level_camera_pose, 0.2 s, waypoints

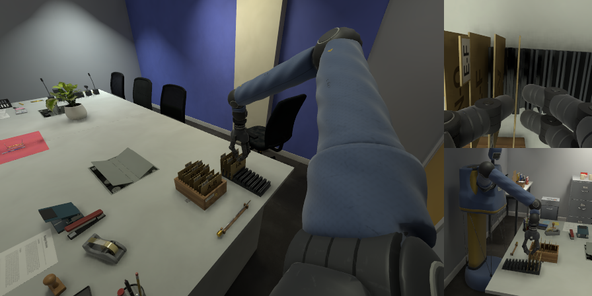R 99 590 878, 3 100 -3, 76 -4 -65, 7, tips 0 -15 176, 15 14 178, -15 14 178. Base. Head -44 31. Camera 1490, 0 52 86, 100 0 0
R525647470503600497576496435007t500500500i500500500m500500500 B500500500 E500500

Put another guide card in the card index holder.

R525648470504600497576496436001t500502500i500496500m500496500
